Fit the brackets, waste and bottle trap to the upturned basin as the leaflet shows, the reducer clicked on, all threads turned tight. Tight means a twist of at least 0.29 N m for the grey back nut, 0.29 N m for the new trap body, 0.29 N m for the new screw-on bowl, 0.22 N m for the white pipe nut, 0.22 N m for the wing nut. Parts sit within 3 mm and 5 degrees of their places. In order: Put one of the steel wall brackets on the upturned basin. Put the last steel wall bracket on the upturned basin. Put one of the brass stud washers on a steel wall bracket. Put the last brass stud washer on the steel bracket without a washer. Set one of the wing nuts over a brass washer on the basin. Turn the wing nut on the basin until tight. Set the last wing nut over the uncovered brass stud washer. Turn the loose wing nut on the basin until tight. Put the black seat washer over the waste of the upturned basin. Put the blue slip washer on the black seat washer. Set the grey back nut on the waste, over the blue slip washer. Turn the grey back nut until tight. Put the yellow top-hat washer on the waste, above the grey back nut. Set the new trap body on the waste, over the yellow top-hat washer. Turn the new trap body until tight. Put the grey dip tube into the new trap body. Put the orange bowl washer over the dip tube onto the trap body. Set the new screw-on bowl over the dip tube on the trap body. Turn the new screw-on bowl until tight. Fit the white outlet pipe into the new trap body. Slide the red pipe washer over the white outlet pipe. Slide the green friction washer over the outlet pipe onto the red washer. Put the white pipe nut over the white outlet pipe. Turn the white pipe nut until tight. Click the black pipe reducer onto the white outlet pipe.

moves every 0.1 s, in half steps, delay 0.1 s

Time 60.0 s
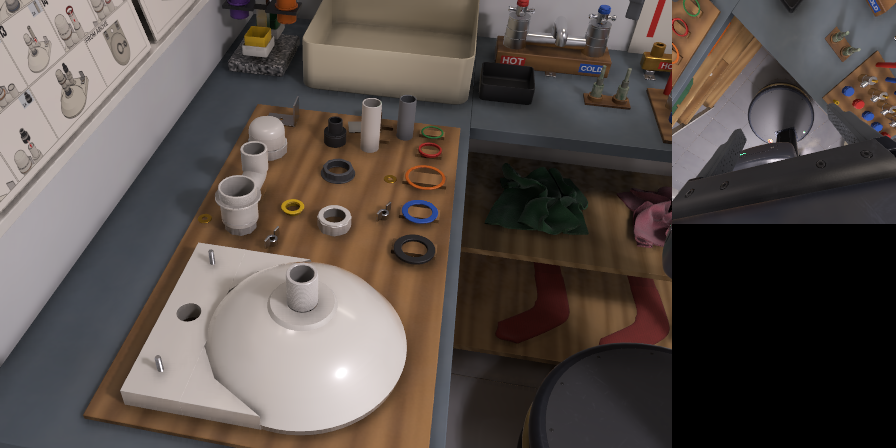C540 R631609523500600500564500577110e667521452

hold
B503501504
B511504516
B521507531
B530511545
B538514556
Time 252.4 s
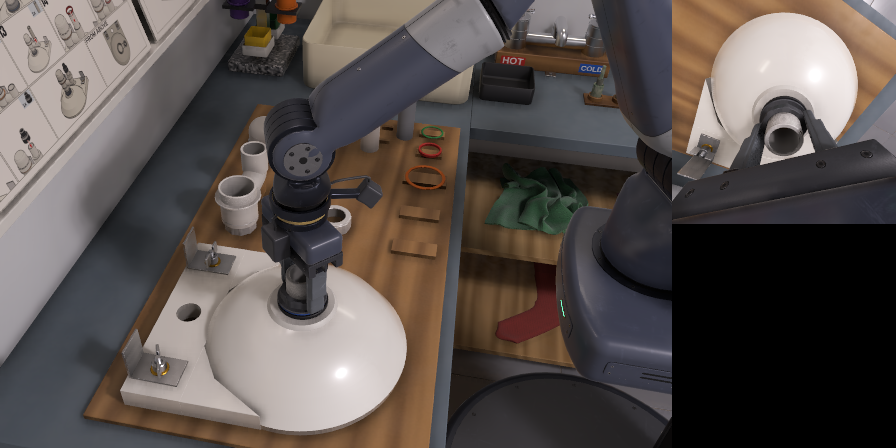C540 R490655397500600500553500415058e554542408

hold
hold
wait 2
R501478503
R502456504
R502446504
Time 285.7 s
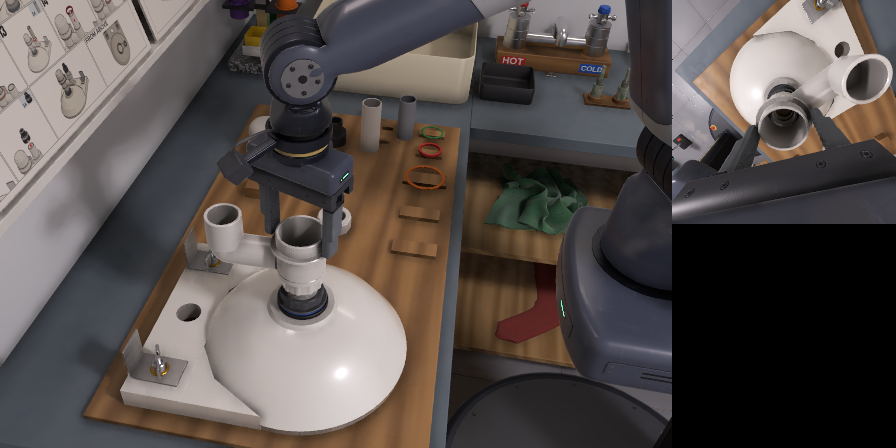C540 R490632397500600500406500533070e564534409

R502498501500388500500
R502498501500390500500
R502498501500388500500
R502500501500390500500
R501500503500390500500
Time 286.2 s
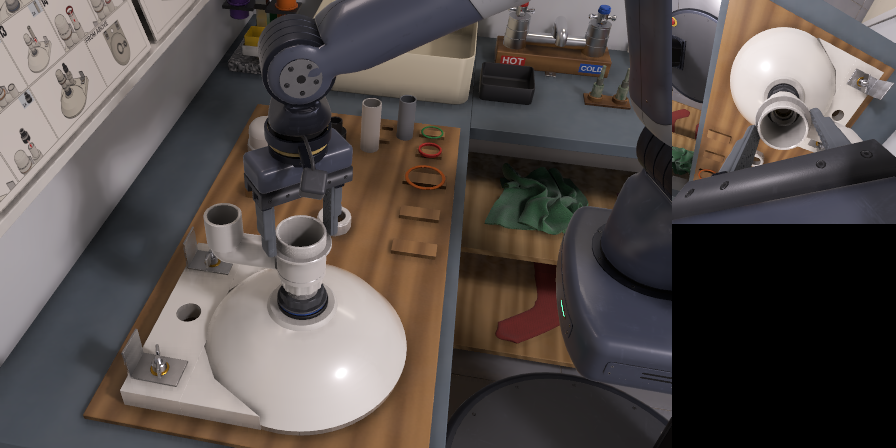C540 R490632397500600500424500435070e564534409

R501498503500390500500
R502498501500398500500
R503498502500434500500
R503498502500476500500
R502498501
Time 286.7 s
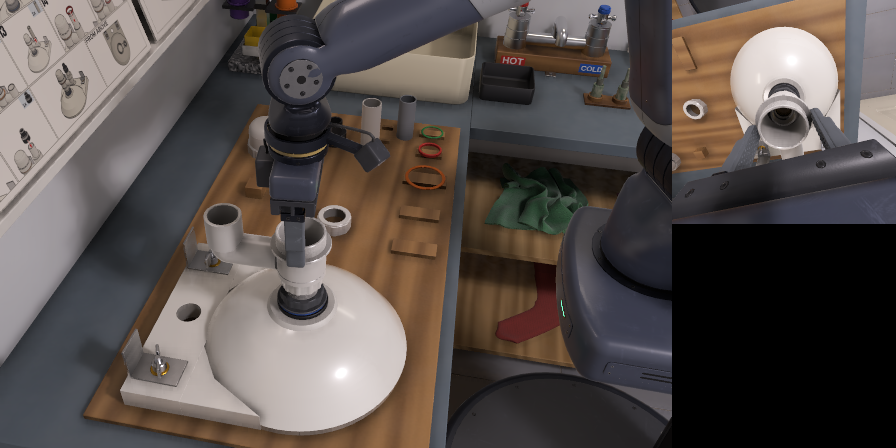C540 R490632397500600500493500400070e564534409

R502498501500500500483
hold
hold
hold
R502500501500508500500
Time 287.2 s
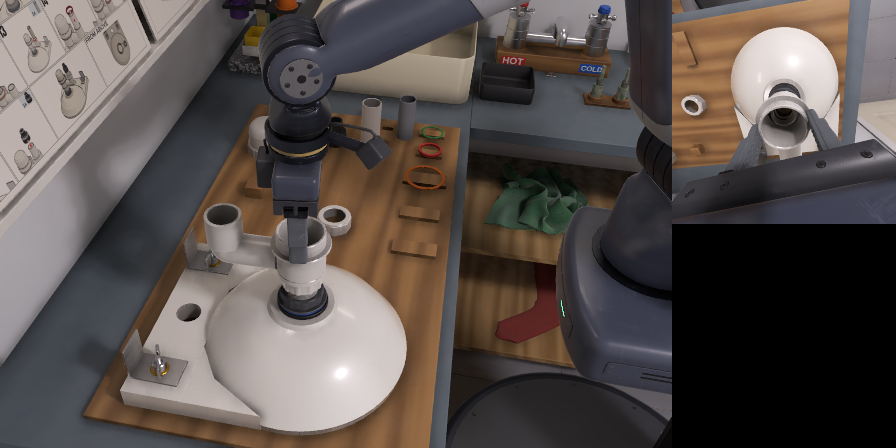C540 R490632397500600500495500400060e564534409

R502500501499548502492
R502500501499590502500
R502500501499608502500
R502500501499610502500
R502500501499610502500
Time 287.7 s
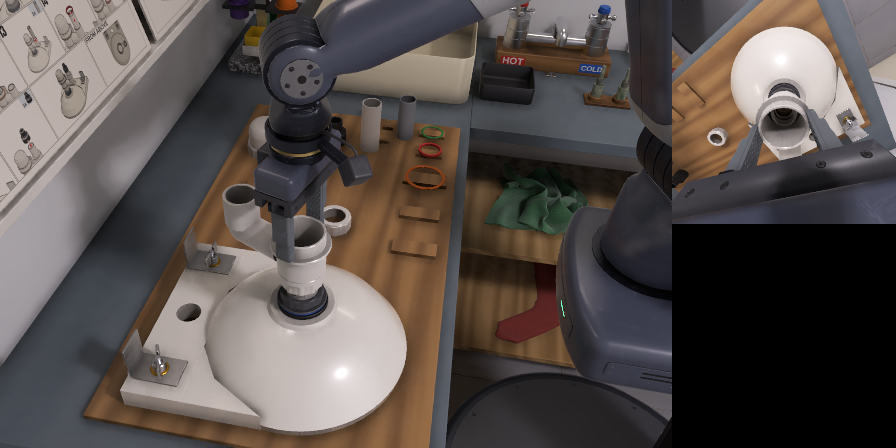C540 R490632398500600501443500418059e564534409

R500500500499610502500
R500500500499608502500
R500500500499610502500
R500500500499610502500
R500500500501608503500
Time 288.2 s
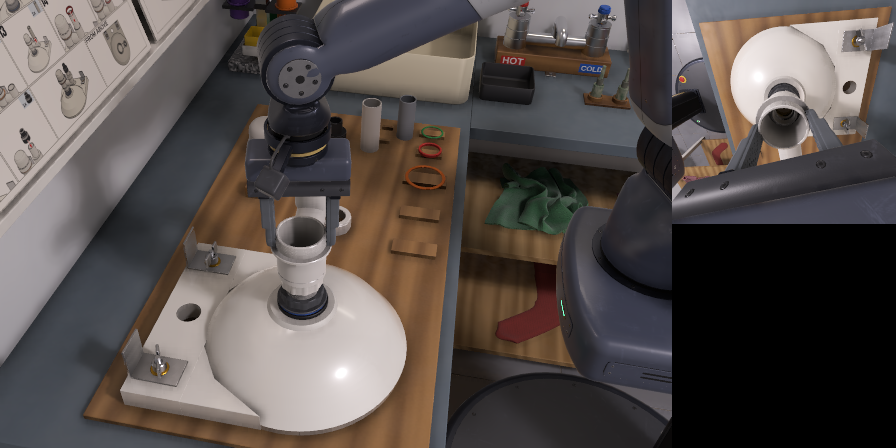C540 R490632398501600500402501519059e564534410

R500500500501610503500
R500500500501610503500
R500500500501608503500
R500500500502608504500
R500500500502610504500
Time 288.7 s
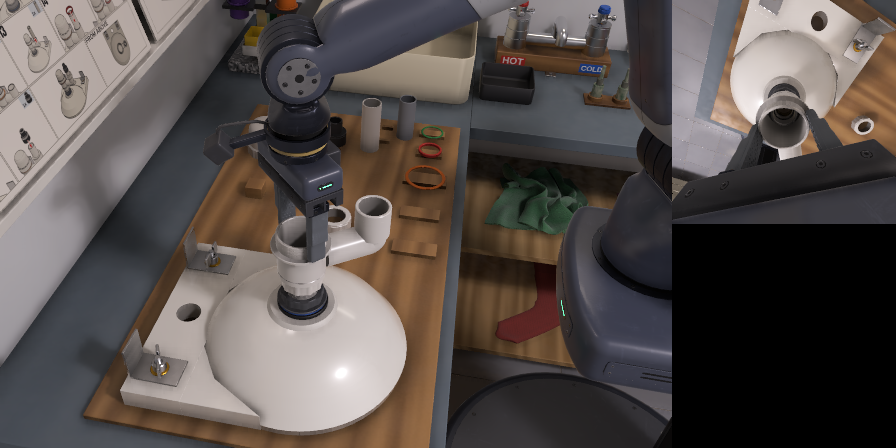C540 R490633397501600499457501590059e564534410

R499500502502612501500
R499500502502610501500
R499500502502608501500
R499500502502610501500
R499500502502612501500
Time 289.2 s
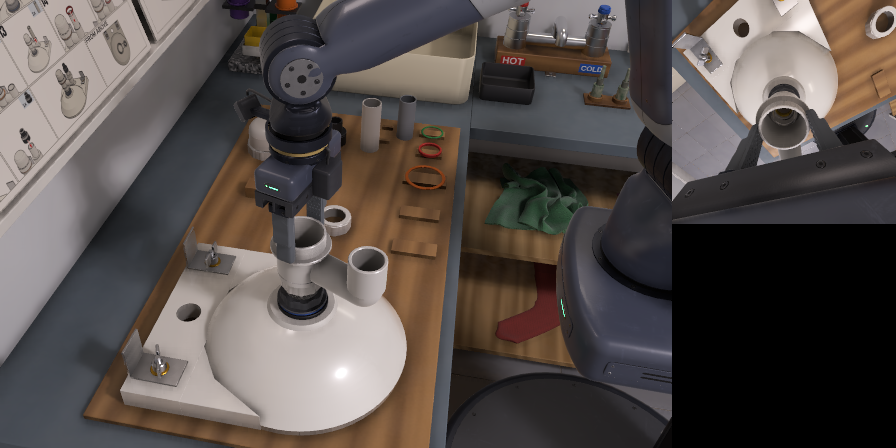C540 R490633397500600499556500583059e564534410

R499500502502612501500
R499500502500608500500
R500500500500610500500
R502500501500612500500
R502500501500610500500
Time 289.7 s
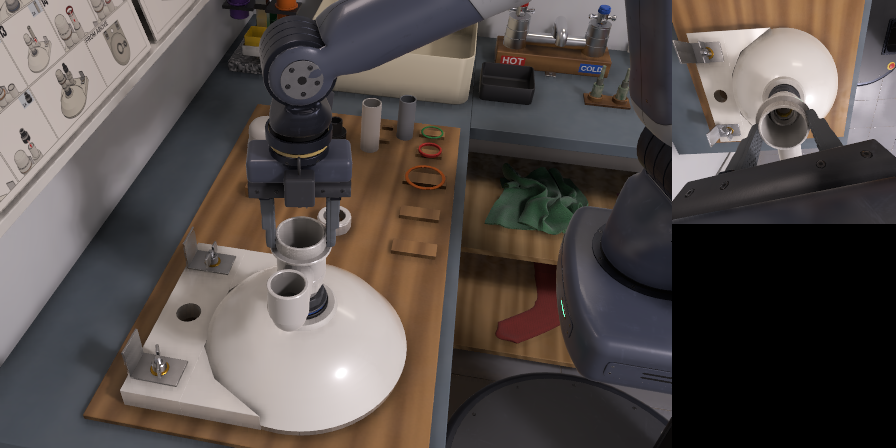C540 R490633397500600500600500492059e564534409

R501500503500610500500
R501500503500610500500
R502500501500602500500
R502500501502564501500
hold
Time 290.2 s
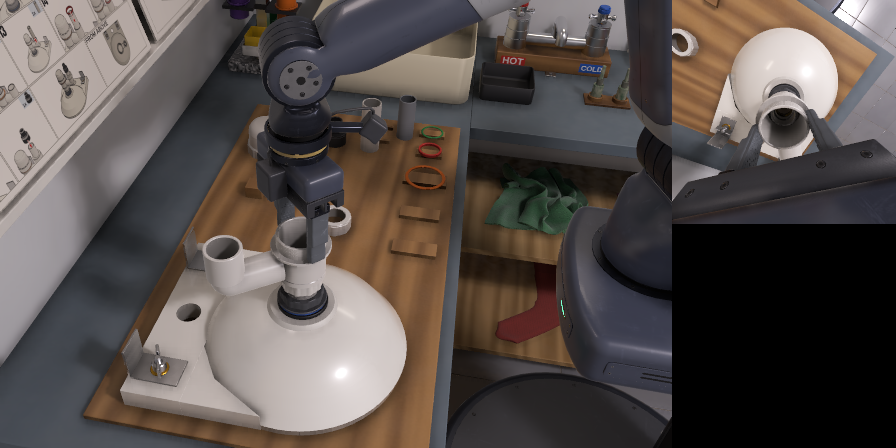C540 R490633397500600500540500408059e564534410

hold
hold
R502498501502500501511
hold
hold
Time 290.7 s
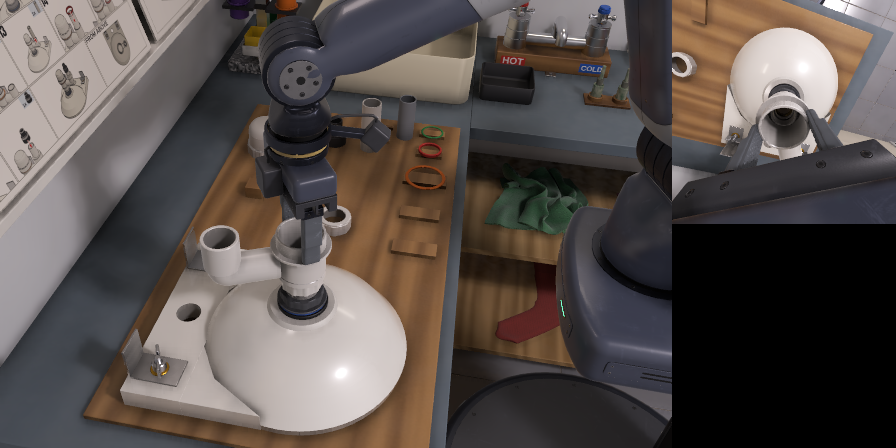C540 R490633397500600500536500407068e564534409

hold
R501500503500476500500
R501500503500436500500
R502498501500408500500
R502498501500398500500
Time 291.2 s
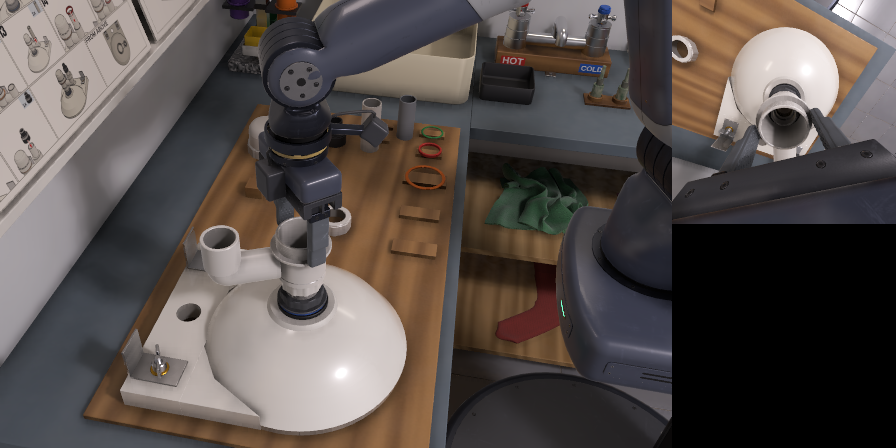C540 R490633398500600500556500417070e564534409

R502498501500396500500
R502498501500398500500
R502498501500398500500
R502500501501398498500
R502500501501396498500
